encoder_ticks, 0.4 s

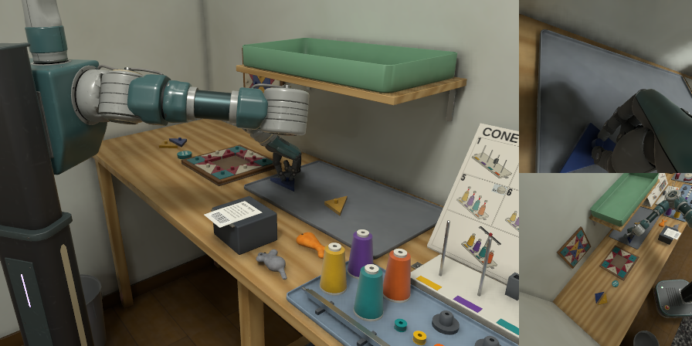R joints 67 79 -86 113 42 -87 112, 458 -436 31, 1 0 -100, 34 -94 0, 1, tips 15 35 124, 16 58 125, 6 44 71, -9 41 62, -21 40 56. Torso joints 654. Base. Camera -732 -727 558, 88 28 -39, 29 -96 -3
2808,2947,1067,3336,2523,1063,3326,1,15,35,124,16,58,125,6,44,71,-9,41,62,-21,40,56,654,0,0,2048

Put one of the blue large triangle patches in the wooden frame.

2844,2947,1100,3383,2535,1051,3224,0,16,43,122,17,51,123,6,44,67,-10,40,58,-21,41,53,654,0,0,2048
